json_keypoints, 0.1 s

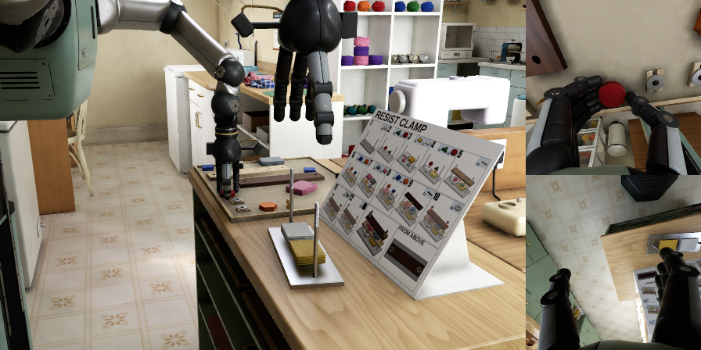R 455 -370 343, 0 0 -100, 0 100 0, 126, tips 0 -75 145, 23 74 147, 0 74 147, -23 74 147. L 416 317 27, 0 2 -100, -13 -99 -2, 38, tips 0 26 144, 23 -24 146, 0 -29 147, -23 -24 146. Base. Camera 290 -1003 461, 16 95 -28, 99 -17 0
{"right": {"points": [455.6, -370.3, 462.7, 455.3, -443.5, 342.8, 455.4, -297.4, 342.7], "thumb": [0.0, -75.3, 145.1], "index": [23.0, 73.7, 146.7], "middle": [0.0, 73.7, 146.7], "ring": [-23.0, 73.7, 146.7]}, "left": {"points": [415.6, 314.6, 146.6, 412.0, 288.2, 26.1, 419.4, 345.3, 27.2], "thumb": [0.0, 26.4, 144.3], "index": [23.0, -24.3, 145.6], "middle": [0.0, -28.9, 146.8], "ring": [-23.0, -23.9, 145.9]}, "base": [0.0, 0.0, 0.000]}

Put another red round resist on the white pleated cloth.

{"right": {"points": [455.5, -370.2, 462.8, 455.1, -443.5, 343.0, 455.2, -297.4, 342.7], "index": [23.0, 73.6, 146.8], "middle": [0.0, 73.6, 146.8], "ring": [-23.0, 73.6, 146.8]}, "left": {"points": [415.5, 314.5, 146.7, 412.9, 295.5, 26.3, 418.4, 337.8, 27.1], "thumb": [0.0, 18.9, 142.1], "index": [23.0, -22.4, 145.5], "middle": [0.0, -18.3, 144.8], "ring": [-23.0, -22.0, 145.3]}}
